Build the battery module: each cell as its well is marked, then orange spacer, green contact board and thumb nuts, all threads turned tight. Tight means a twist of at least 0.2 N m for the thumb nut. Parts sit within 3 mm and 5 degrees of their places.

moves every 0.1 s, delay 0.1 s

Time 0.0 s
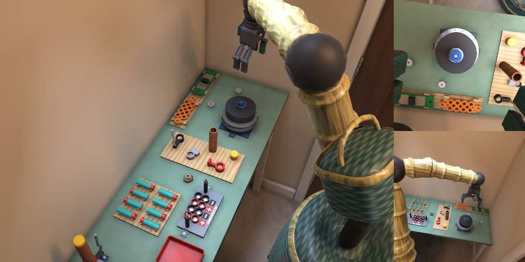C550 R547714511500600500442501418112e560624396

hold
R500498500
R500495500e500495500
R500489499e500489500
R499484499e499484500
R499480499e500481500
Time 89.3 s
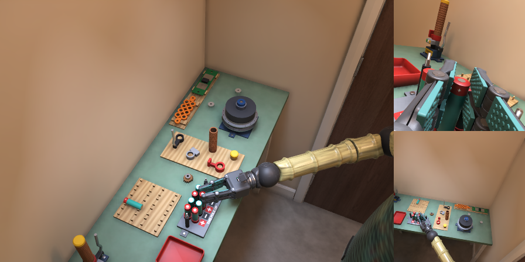C550 R508780415406500467467500594020e679770462

R499504500
R500504500
R500505499
R500505499
R500504500
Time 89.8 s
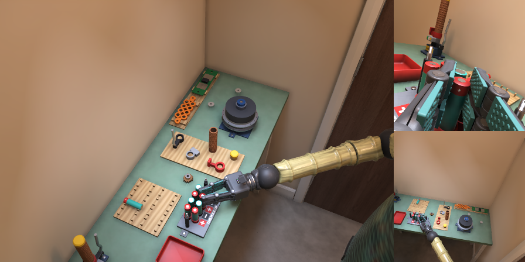C550 R508783415406500467467500594020e679771461

R500503500
hold
hold
R500501499500500500510
R500499500500500500505
R501495500
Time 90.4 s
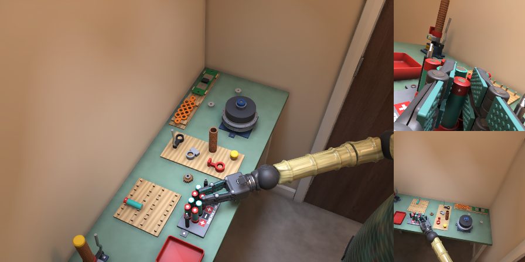C550 R508784415406500467467500594023e679772460

R502490500
R504483501500501499500
R504476501500502498500
R500472501500504495500
R493472501499507493500
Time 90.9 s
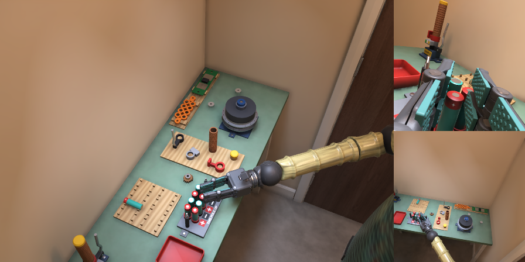C550 R509776415405501468468500595025e680767464

R482479501499510490500
R471489499499513486506
R461499498499515484500
R455506497499516484500
R452509497499516483500
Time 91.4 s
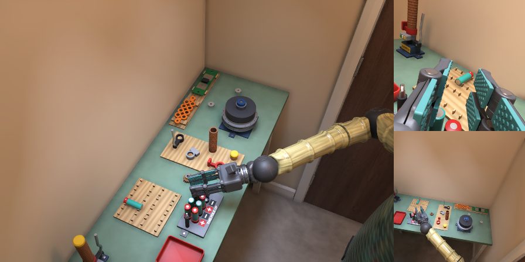C550 R497768415403521488489507599031e661758474

R451509497499516483500e423513489
R451509498499517483500e421513483
R452510497499517483500e421510479
R454510496500516483500e424506476
R457511497500515485500e430502473
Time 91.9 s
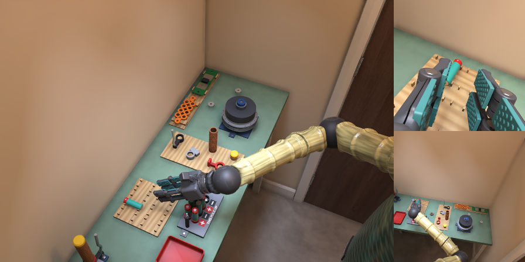C550 R470773414415550516522507597031e620765467

R465511498499512488500e445500476
R474511498499509491500e460500480
R485510499500506494500
R493508500500503497500
R497504500
